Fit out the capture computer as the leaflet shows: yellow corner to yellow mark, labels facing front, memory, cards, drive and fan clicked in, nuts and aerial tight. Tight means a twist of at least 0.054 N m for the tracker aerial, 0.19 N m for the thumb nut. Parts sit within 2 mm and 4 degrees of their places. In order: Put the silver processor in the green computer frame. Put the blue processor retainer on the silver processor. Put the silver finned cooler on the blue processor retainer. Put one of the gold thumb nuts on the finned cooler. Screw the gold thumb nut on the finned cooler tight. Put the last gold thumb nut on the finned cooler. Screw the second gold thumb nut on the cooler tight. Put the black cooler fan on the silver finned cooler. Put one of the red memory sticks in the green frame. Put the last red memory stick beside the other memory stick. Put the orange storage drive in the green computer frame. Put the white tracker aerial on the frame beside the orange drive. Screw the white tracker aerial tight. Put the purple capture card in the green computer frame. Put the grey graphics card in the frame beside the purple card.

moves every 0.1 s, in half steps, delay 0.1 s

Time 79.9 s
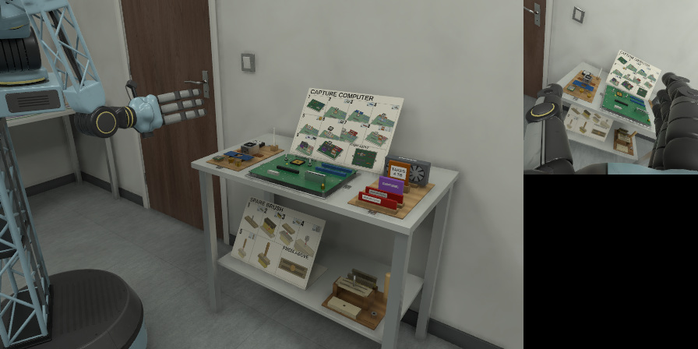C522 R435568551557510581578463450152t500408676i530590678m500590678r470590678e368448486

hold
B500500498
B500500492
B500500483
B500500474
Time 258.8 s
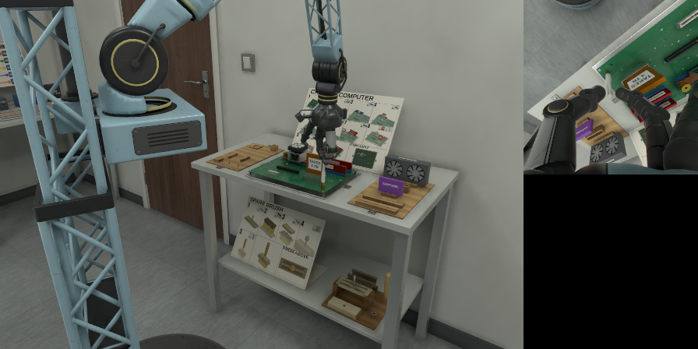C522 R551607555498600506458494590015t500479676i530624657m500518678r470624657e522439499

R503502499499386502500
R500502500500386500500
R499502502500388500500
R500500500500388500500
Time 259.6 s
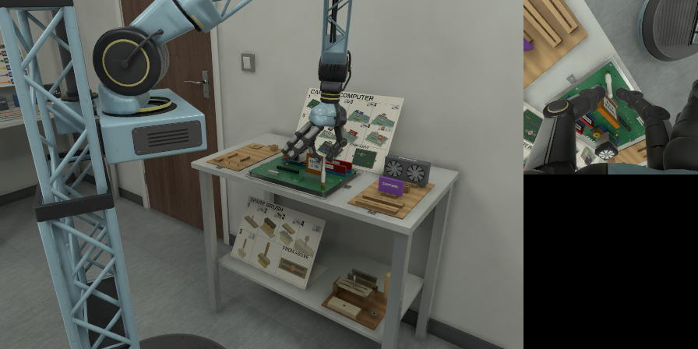C522 R550608554494600497409494458015t500479676i530624657m500518678r470624657e537452481

R502502501500416500500t500503500m500497500e521530473
R500500500500456500500t500505500m500495500
R498500499500488500500
Rt500505500m500495500
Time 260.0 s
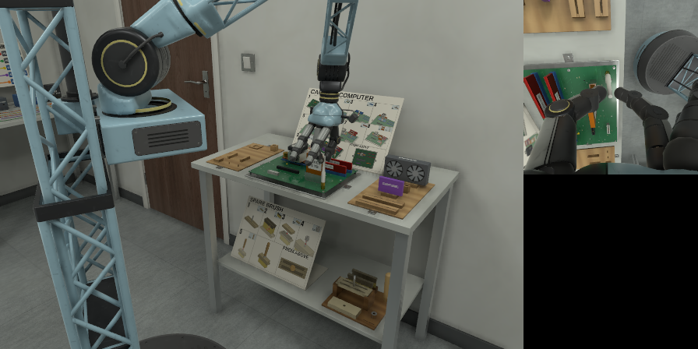C522 R551608554496600494432493427008t500483676i530624657m500514678r470624657e540456477

Rt500505500m500495500
Rt500499500m500495500
Rt500503499m500495498
Rt500509496i500495504m500487493r500494505
Rt500515493i500493506m500480489r500493506
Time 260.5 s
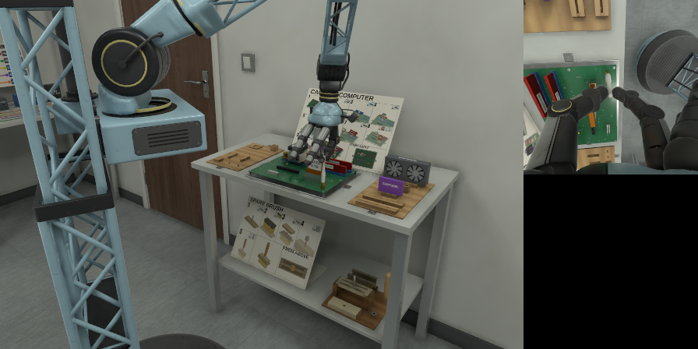C522 R551608554496600494432493427004t500484676i530624658m500511678r470624658e539456478

Rt500516493i500493506m500479489r500493506
R500500500500522500500i500492506m500479489r500492506
R500498500500562500500i500492506m500479490r500492506
R500498500500594500500i500492506r500492506
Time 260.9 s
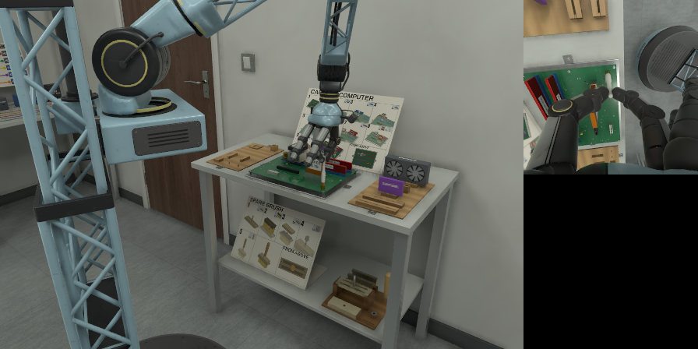C522 R551608554495600495420493441002t500486675i530614665m500511677r470614665e539455479

R500498500500608500500i500492505r500492505
R500498500500608500500i500492505r500492505e475468523
R500498500500608500500i500493504r500492505
R500498500500608500500i500492504r500492504
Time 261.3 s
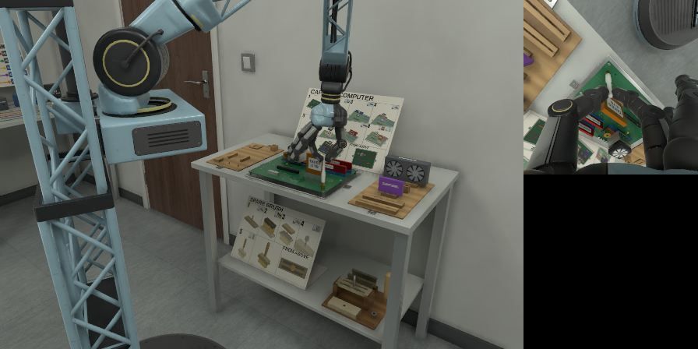C522 R551608554493600501401493511002t500486675i530605671m500511677r470605672e534448484

R498498499500610500500
R498498499500610500500i500494503r500496502
R498498499500612500500i500494503r500496502
R498500499500612500500
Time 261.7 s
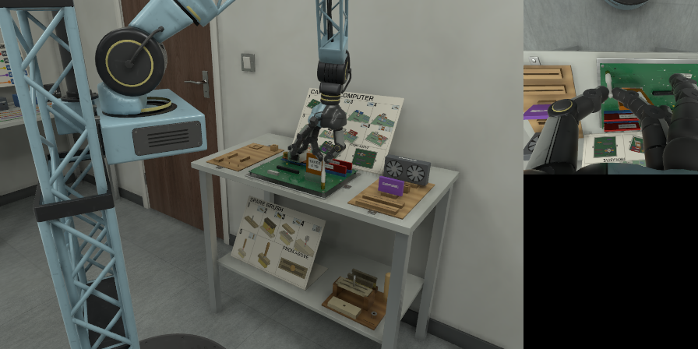C522 R551608554496600505430493571002t500486675i530599674m500511677r470599674e528443491

R498498499500614500500
R498498499500614500500
R500500500498616499500
R498500499498618499500
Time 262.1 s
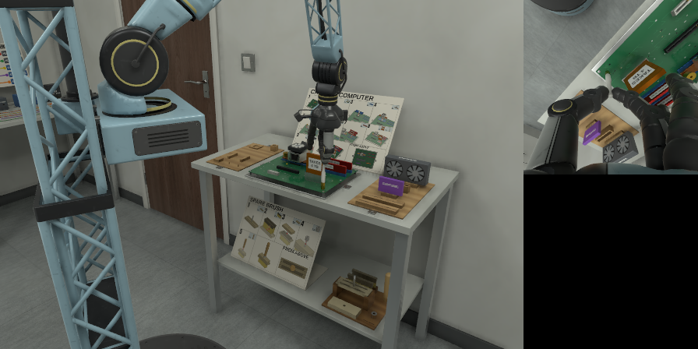C522 R551608554501600507512493599002t500486675i530595676m500511677r470596676e517436506

R497498501498618499500
R500500500500618500500
R500500500500618500500
R499498502500618500500
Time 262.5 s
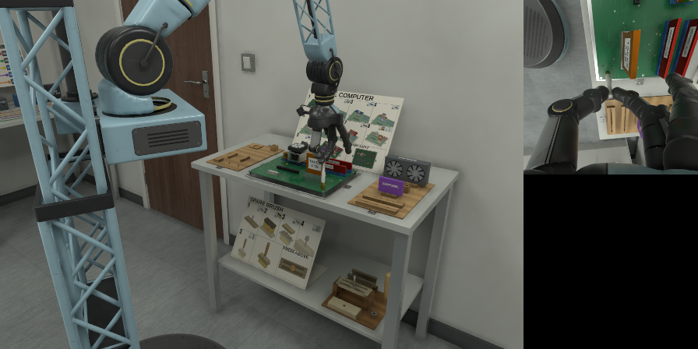C522 R551608554506600505575493566002t500486675i530595676m500511677r470596676e509434516

R499500502498618499500
R499500502498618499500
R499500502498618499500
R500500500498618499500
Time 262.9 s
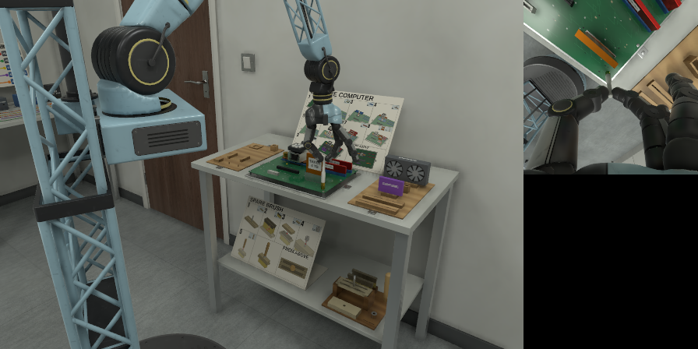C522 R551607555507600500599493489002t500486675i530595676m500511677r470596676e499435531

R500500500500616500500
R500500500500616500500
R500500500500618500500
R500500500498618499500
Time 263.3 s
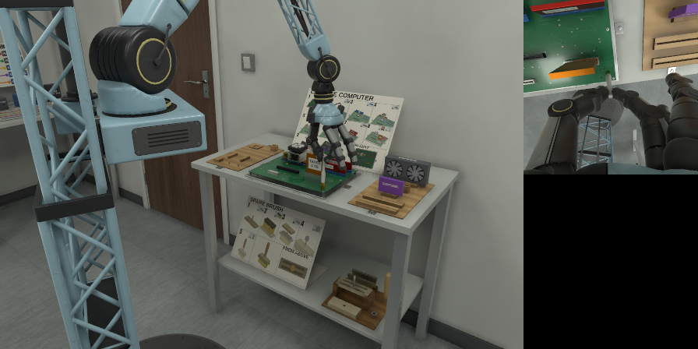C522 R551607555504600495550494414002t500486675i530595676m500511677r470596676e487440546

R500500500498616499500
R500500500498614499500
R500500500500612500500
R500500500500612500500
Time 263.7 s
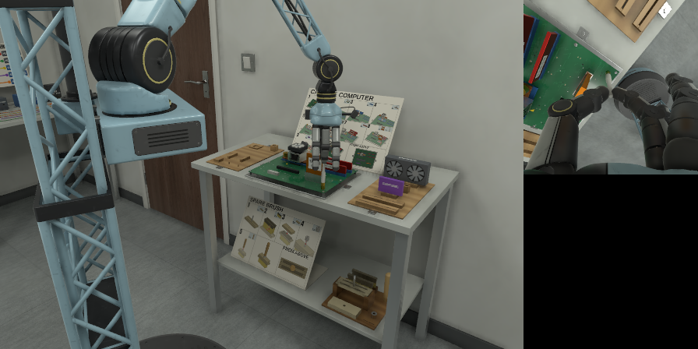C522 R551607555499600493473493404002t500486675i530595676m500511678r470596676e480447557

R501500498500610500500
R500500500500608500500
R500500500500592500500
R500500500500554500500
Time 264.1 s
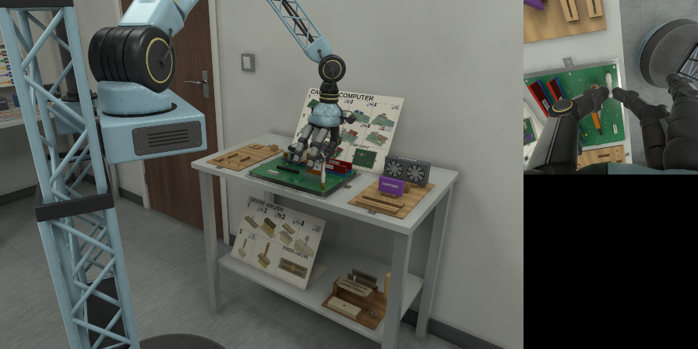C522 R551607555495600496415494447002t500486675i530595676m500511677r470596676e476453563

hold
hold
Rt500512495m500482492r500499500
Rt500505498m500492497
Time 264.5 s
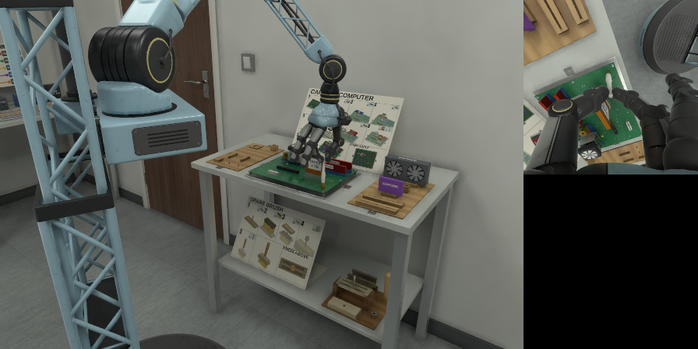C522 R551607555495600497411494454002t500486675i530595676m500511678r470595676e476453564

Rt500499500m500500501r500501500
Rm500501500r500501500
Rt500499500
Rm500501499
Rt500498499m500502499
Rt500496499m500504499
Rt500495500
Rt500497500i500505497m500503500r500505497
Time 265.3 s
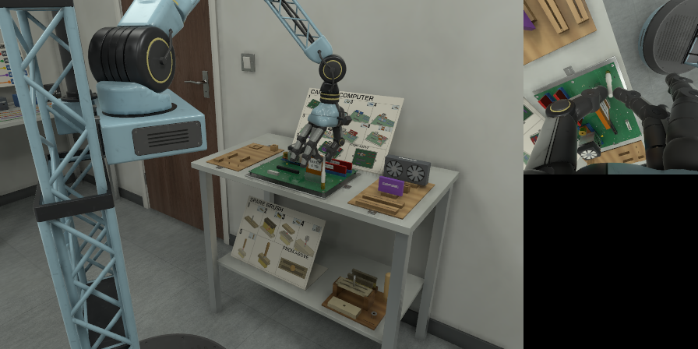C522 R550607555495600497411494454010t500482675i530595676m500515677r470596676e476453564

Rt500499501i500517491m500502501r500516491
R501498498i500520488r500520487
R501498498500498500500i500516490r500520486
R501500498500468500500i500514490r500514489
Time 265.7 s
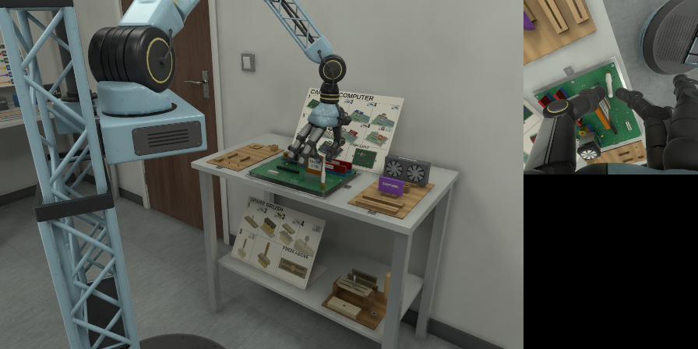C522 R550607555495600497411494454015t500480676i530608670m500518678r470609669e476453564

R500500500500426500500i500511491r500509493
R500500500500398500500r500505496
R500498500500390500500i500503497r500503498
R498500499500388500500i500503497
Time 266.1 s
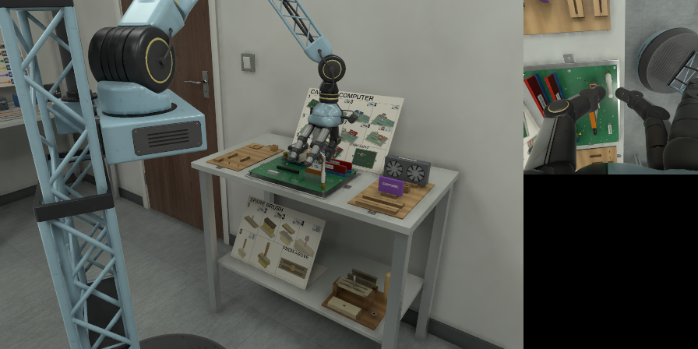C522 R551607555497600494446494416015t500480676i530620661m500518678r470623658e480448558

R500500500500386500500i500503497
R500500500500388500500i500503497
R500498500500388500500i500503497
R498498499500388500500i500506494
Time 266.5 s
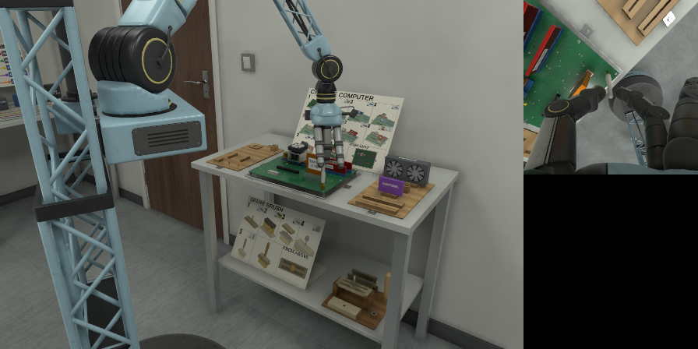C522 R551608555502600493521493403015t500480676i530618663m500518678r470625657e485442550

R498498499500386500500
R499500497500384500500i500507494
R501500498500382500500
R501500498502382501500i500503497
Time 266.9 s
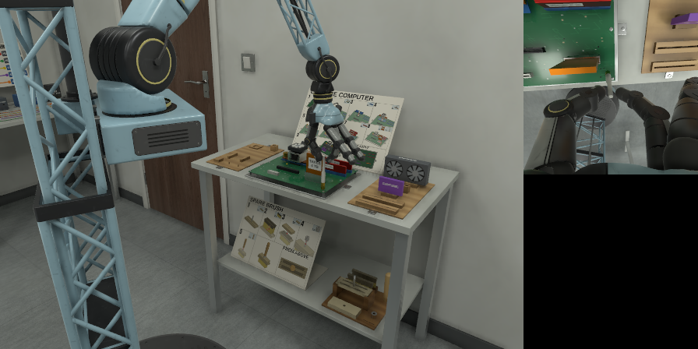C522 R551608555507600496585492449015t500480676i530620661m500518678r470624657e493437539

R501498498502382501500i500503497
R499498497500384500500
R498500499500384500500i500505496
R500500500499382502500
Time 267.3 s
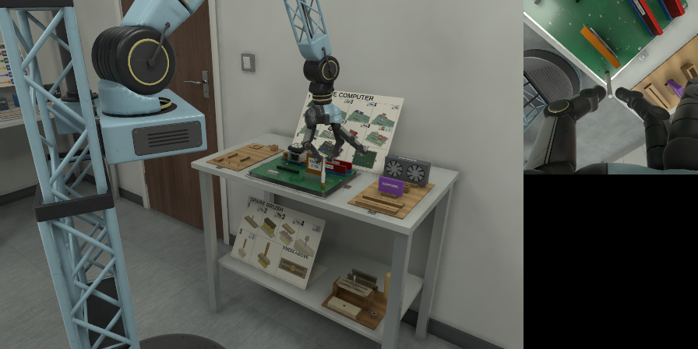C522 R551608555508600501596492528015t500480676i530621661m500518678r470624657e503434525

R503500499501382503500
R503498497501384503500i500501499
R501500498502384501500
R501500498500382500500
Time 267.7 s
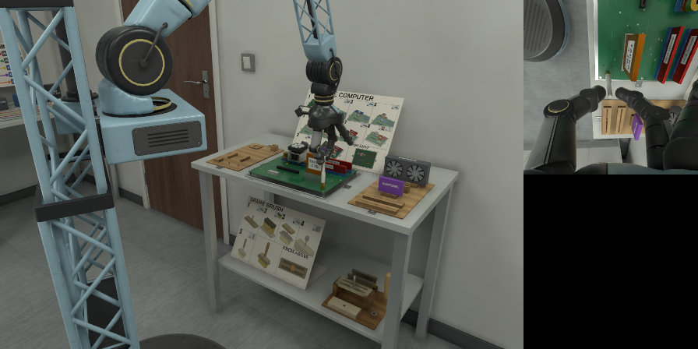C522 R551608555504600506544493590015t500480676i530625657m500518678r470624657e513435511

R501502498499382502500
R503500499499384502500
R503500499501386503500
R500500500502388501500
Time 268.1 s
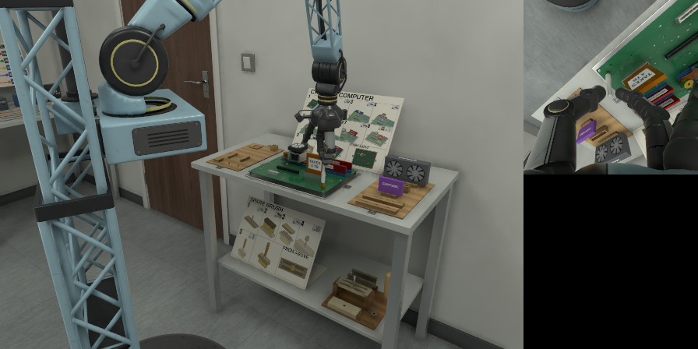C522 R551608554499600506473494596015t500480676i530625657m500518678r470624657e521438500

R500500500502392501500
R498502499500394500500
R500500500500394500500
R500502500500392500500
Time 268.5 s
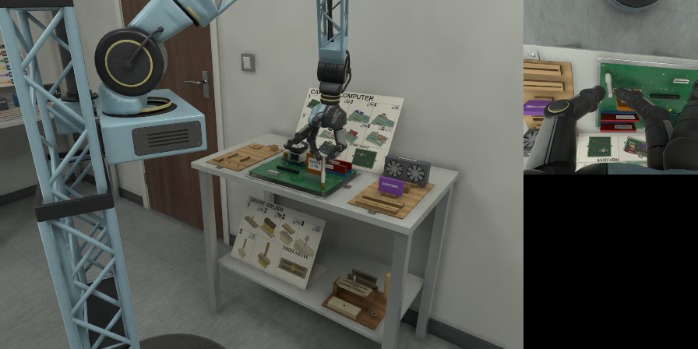C522 R551608554495600503409494542015t500480676i530625657m500518678r470624657e532446486

R499500502500394500500
R499502502500394500500
R499500502500394500500
R500500500500392500500
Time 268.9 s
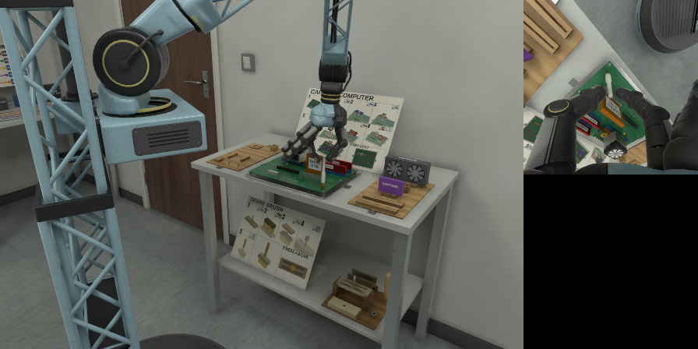C522 R551608554494600498405494469015t500480676i530625657m500518678r470624657e538453479

R500500500500412500500t500503500m500497500
R500500500500452500500t500505500m500495500
Rt500505500
Rt500505500m500495500
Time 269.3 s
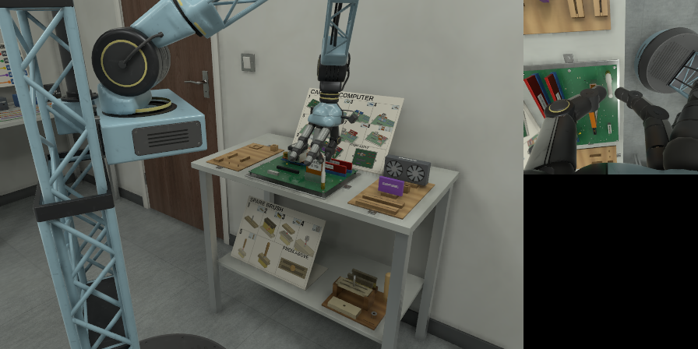C522 R551608554496600495432493427009t500483676i530625657m500515678r470624657e540456477

Rt500505500m500495500
Rt500500499m500498500
Rt500509496i500498502m500486494r500499501
Rt500520490i500494505m500471484r500495504
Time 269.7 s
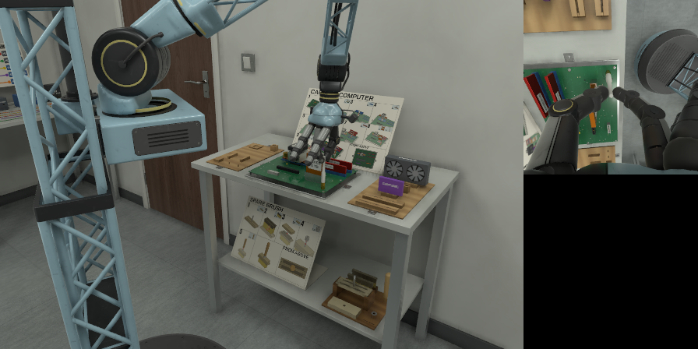C522 R551608554496600495431493427004t500484676i530625657m500512678r470624657e540456477

Rt500529484i500493506m500459473r500491507
Rt500528485i500492506m500461475r500492507
R498500499500518500500i500492506m500460474r500492506e491488514
R498498499500558500500i500492506m500460475r500492506
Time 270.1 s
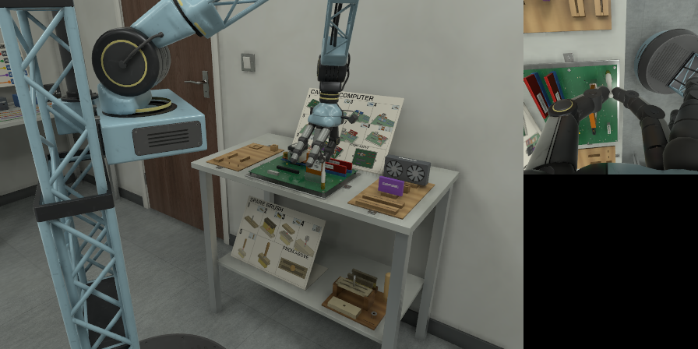C522 R551608554495600495429493430001t500487675i530616664m500510677r470616665e539456478

R500498500500592500500i500492505r500492506
R501498498500606500500i500492505r500492505
R499498497500608500500i500492505r500494504
R498498499500610500500i500492505r500498501
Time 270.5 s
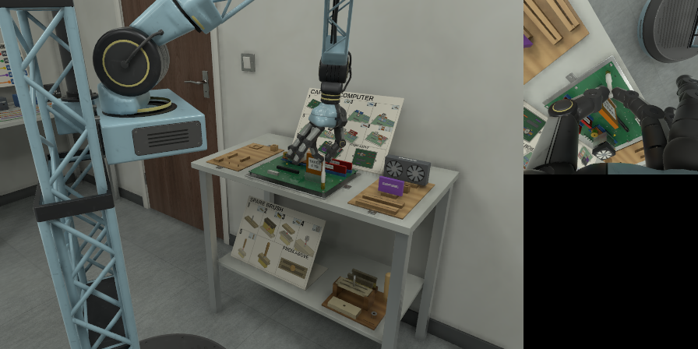C522 R551608554494600500401494491001t500486675i530606670m500510677r470606671e534449484

R498498499500612500500i500492505r500497502
R498498499500612500500
R498498499500612500500
R498498499499612502500
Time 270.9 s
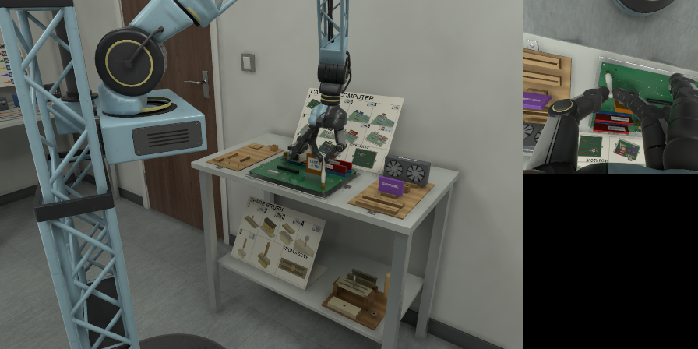C522 R551608554496600505423494564001t500486675i530599675m500510677r470603673e527442492

R498498499499612502500r500500499
R498498499500614500500
R497498501498616499500i500500499r500500499
R499498502498616499500r500496502
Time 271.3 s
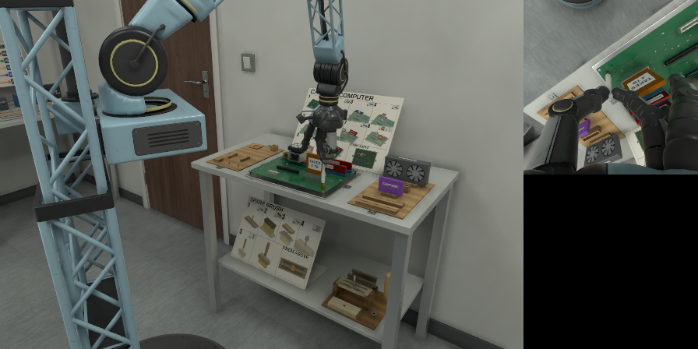C522 R551608554500600507492493599001t500486675i530598675m500510677r470603673e519437504

R499498502500618500500r500493503
R498498499500618500500i500497501
R499498502500618500500
R499498502498618499500r500498501
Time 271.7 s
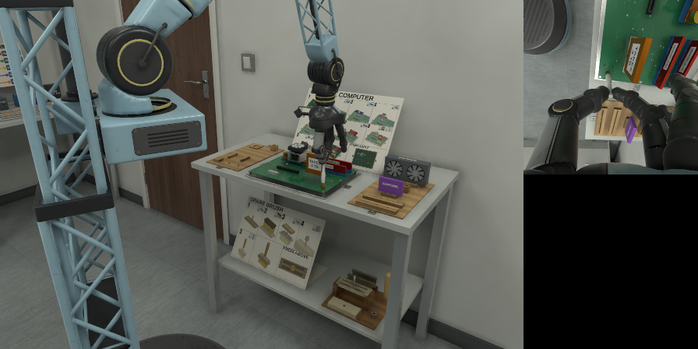C522 R551608554505600506568493573001t500486675i530596675m500510677r470596675e509435517

R499498502498618499500
R499498502498618499500
R500498500500618500500
R500498500498616499500
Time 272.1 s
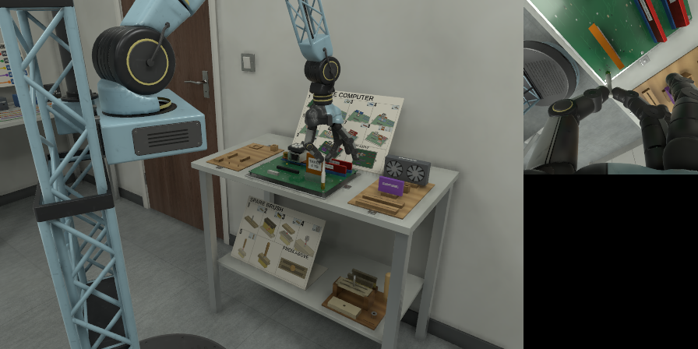C522 R551608555507600501599493509001t500486675i530595676m500510677r470595676e501435528

R500498500498616499500
R500500500498618499500
R503500499500618500500
R503498499500616500500
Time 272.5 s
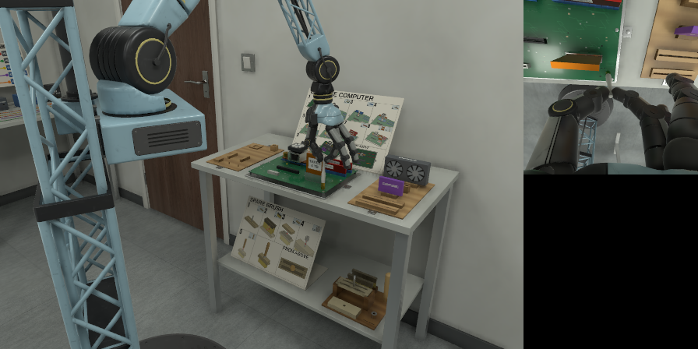C522 R551608555505600495567493426001t500486675i530595676m500510677r470595676e489440545

R501498498498614499500
R501500498498612499500
R501500498498612499500
R501498498500612500500
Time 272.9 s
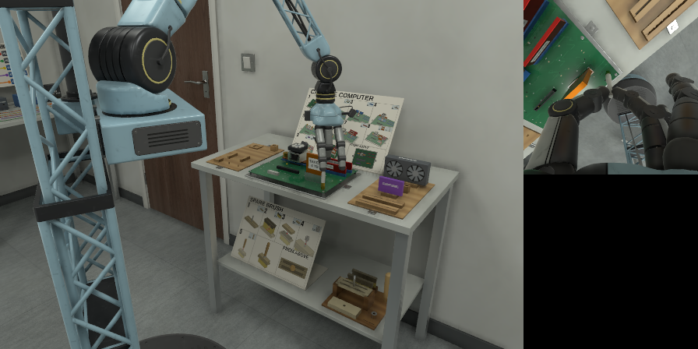C522 R551608555500600493494493400001t500486675i530595676m500510677r470595676e481446556

R501500498500612500500
R500500500500612500500
R501498498500610500500
R501498498500596500500e475536536
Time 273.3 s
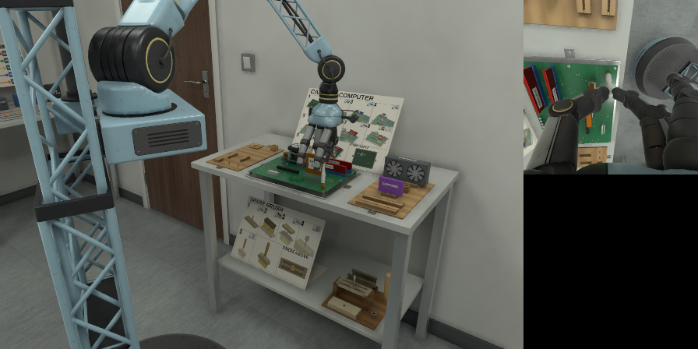C522 R550608555496600496426494433001t500487675i530595676m500510677r470595676e477452563

R501500498500558500500
hold
R503498492
hold
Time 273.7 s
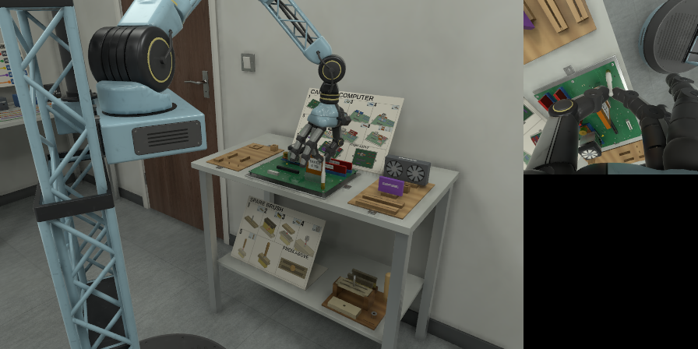C522 R550608556495600497411494454000t500487675i530595676m500510677r470595676e474455566

Rt500524488m500464478
Rt500511495m500483492
Rt500499500m500499500
R502500494m500501500
R502500494
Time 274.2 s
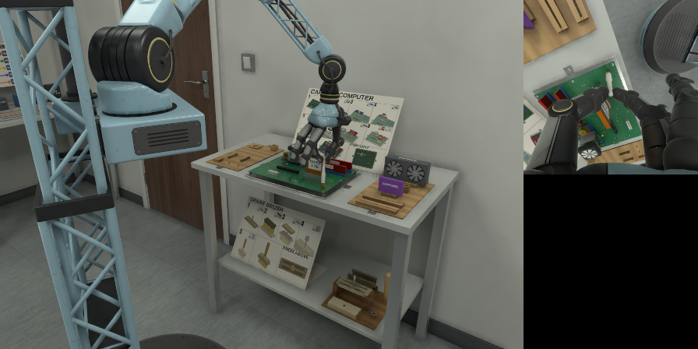C522 R550607555495600497411494454004t500485676i530595676m500512678r470595676e474455566

Rt500500499m500500499
Rt500499499m500500499
Rt500494499i500505497m500505499r500505497
R498500499t500493500i500516491m500507500r500516491
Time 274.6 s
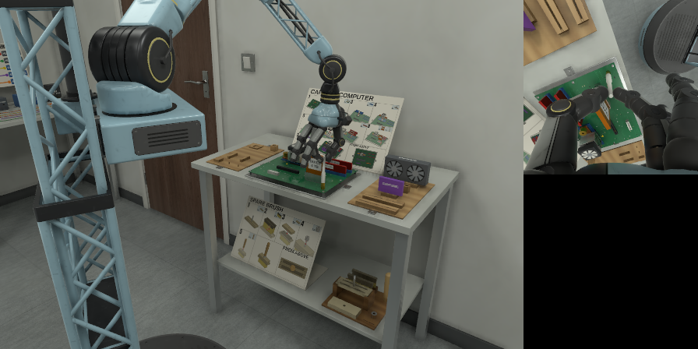C522 R551607555495600497411494454007t500483675i530596676m500514677r470596676e474455566

Ri500517491r500520488
Rt500498501i500521487m500503501r500520488
R500500500i500516489r500515489
Ri500511491r500510492
